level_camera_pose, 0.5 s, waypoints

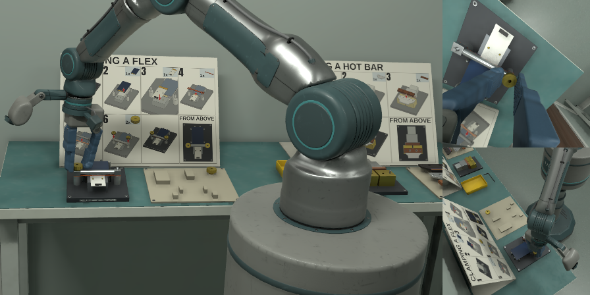R -308 665 1617, -8 100 -4, -88 -9 -46, 25. Camera 727, 2 34 94, 100 -7 0
R423666654492600496412491454025

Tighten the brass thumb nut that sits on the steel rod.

R424666655491600498404491473010
